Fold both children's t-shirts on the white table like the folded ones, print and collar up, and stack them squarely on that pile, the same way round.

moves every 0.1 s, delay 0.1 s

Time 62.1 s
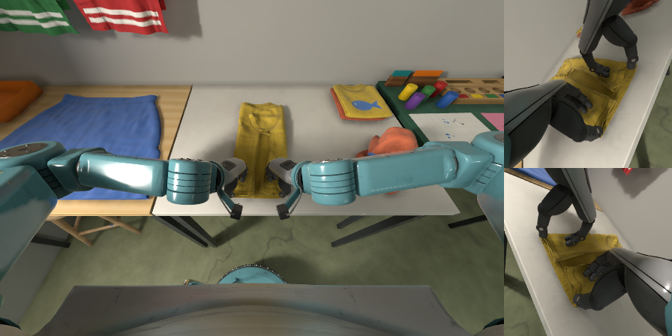C557 R515607307500600500457500590040t515520624i521574625m504574625e600555290 L486607307500600500458500409040t515480625i521426625m504426625e402562291 E500557

hold
hold
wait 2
R500502500 L500502500
L500503500
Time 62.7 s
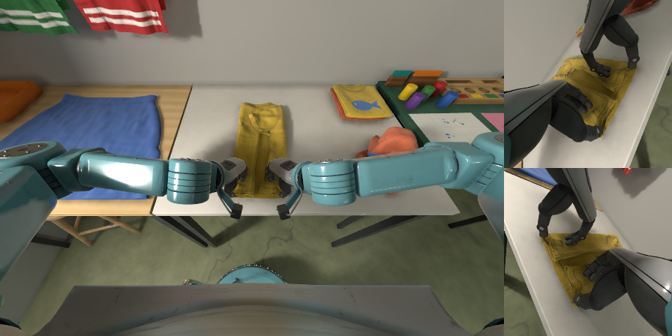C557 R516607307500600500457500590040t515520624i521574625m504574625e600555290 L486607307500600500458500409040t515480625i521426625m504426625e402562291 E500557

R499503500 L500503500
R499503500 L500503500
L500503500
Lm500499500
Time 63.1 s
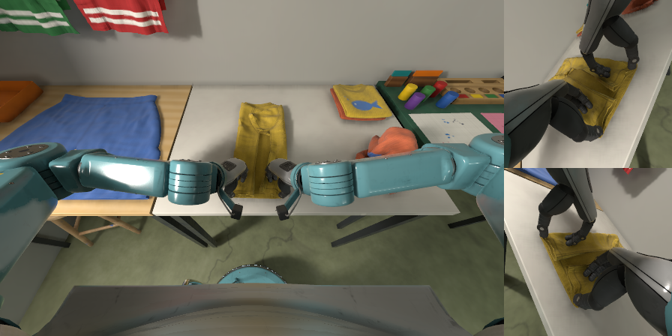C557 R515608307500600501457499590040t515520624i521574625m504574625e600555290 L486608307500600500458500409039t515480625i521426625m504426625e402563291 E500557

R500502500t500499500
Lt500501500
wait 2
Rt500505500i500496500m500496500 L500503500t500495500i500505500m500504500
R500502501 L501503501
R499502502i500496500m500496500 L501503502t500495500m500504500
R499502503t500504500i500496500m500496500 L501502502t500495500i500505500m500504500
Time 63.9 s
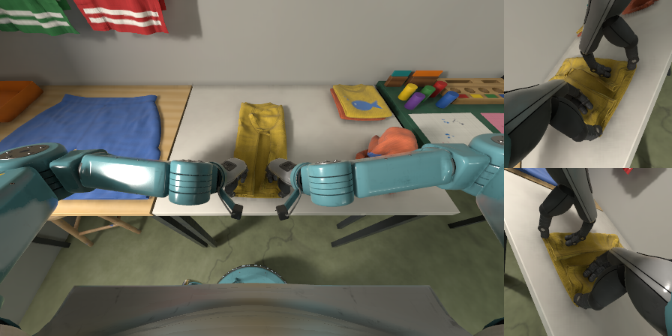C557 R515608307500600501457499590035t515522624i521572625m504572625e600555290 L486608308500600500458500409034t515478625i521429625m504429625e402563291 E500557

R499502503t500504500i500496500m500496500 L501502502t500495500i500505500m500504501
R499502503i500496500m500496500 L501503503t500495500i500505500m500504501
R499502503t500504500i500496500m500496500 L501503503t500495500i500505500m500504500
R499502503t500504500i500496500m500496500 L501503502t500495500i500505500m500505500
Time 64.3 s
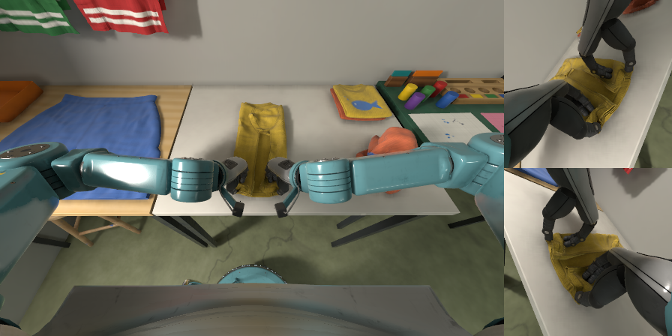C557 R515608309500600500457499590027t515525624i521567625m504567625e599555290 L487608309500600500458500409024t515473625i521434625m504434625e403563291 E500557

R499502503t500505500i500496500m500496500 L501503502t500495500i500505500m500505500
R499503503t500505500i500496500m500496500 L501502502t500495500i500505500m500505500
R499503503t500505500i500496500m500496500 L501503503t500494500i500505500m500505500
R499502503t500505500i500496501m500496501 L501503503t500494500i500506500m500505500
